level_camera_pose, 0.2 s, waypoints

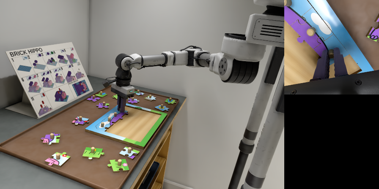R -53 447 978, 0 100 1, -70 -1 71, 11. Base. Camera 482, 4 35 94, 99 -10 0
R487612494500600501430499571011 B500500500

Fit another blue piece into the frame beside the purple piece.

R487612494500600501430500571027
